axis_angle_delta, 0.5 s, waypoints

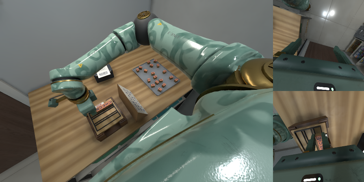R 410 -19 110, 0 -1 -100, 100 -8 0, 21. L 334 462 348, 0 0 -100, 0 100 0, 110. Base. Head -40 56. Camera 129 -46 558, 43 -36 -83, -65 -76 0

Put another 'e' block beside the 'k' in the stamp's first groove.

right position: -0.1 -0.2 -2.2; gripper: 0.0
left position: 0.0 0.0 0.0
base: 0.0 0.0 0.0
head: 0.4 -0.1
